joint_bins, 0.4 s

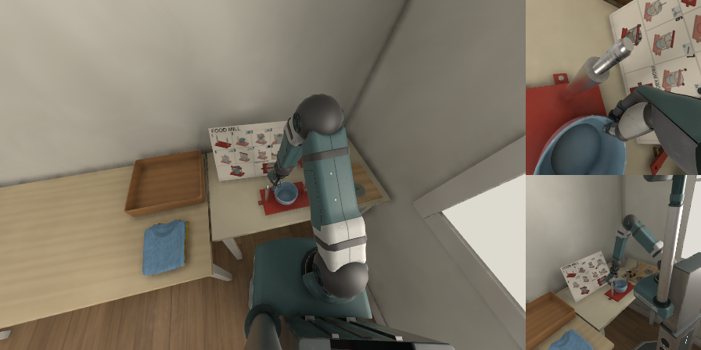R joints -15 45 120 -4 -32, 482 107 55, -13 -37 -92, 70 63 -35, 0, tips 15 40 124, 20 54 125, 4 53 125. Torso joints 744. Base. Head 2 56. Camera 11 175 863, 55 2 -83, 3 -100 0

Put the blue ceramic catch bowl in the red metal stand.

128 128 128 128 128 16 128 110 134 128 141 132 128 137 130 128 128 128 128 128 128
